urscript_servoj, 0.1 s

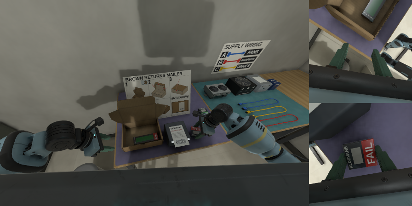R joints 36 46 -34 109 60 -87 -42, 411 -264 32, 5 24 -97, 98 -19 0, 61. L joints 38 64 -44 138 59 -71 2, 328 207 111, 21 -37 -90, -86 -51 0, 52. Torso joints 486. Base. Head -2 48. Camera 134 -3 607, 67 -2 -74, -3 -100 0
servoj([0.6322, 0.8036, -0.5866, 1.8946, 1.0402, -1.5207, -0.7257]) # right
rq_move(114) # right
servoj([0.6619, 1.1115, -0.7750, 2.4108, 1.0362, -1.2348, 0.0391]) # left
rq_move(135) # left
set_torso([0.486])
set_base([0.000, 0.000, 0.0000])
set_head([-0.0346, 0.8375])

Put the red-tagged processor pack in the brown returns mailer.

servoj([0.6764, 0.8250, -0.5547, 1.9629, 1.0895, -1.5985, -0.6516]) # right
rq_move(140) # right
set_base([0.000, 0.000, -0.0005])
set_head([-0.0356, 0.8374])
